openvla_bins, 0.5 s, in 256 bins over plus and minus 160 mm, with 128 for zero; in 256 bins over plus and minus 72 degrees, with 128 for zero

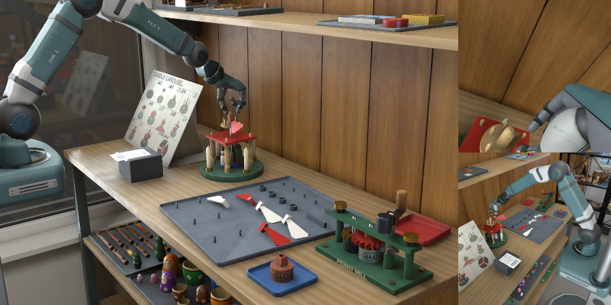R 10 -133 1764, 1 84 54, 96 -16 24, 12, tips 15 27 124, 16 66 126, 6 43 74. Base. Camera 637, -3 -95 -31

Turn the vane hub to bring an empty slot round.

124 123 136 98 95 86 37 128 128 128 128 128 128 128 128 128 128 128 128
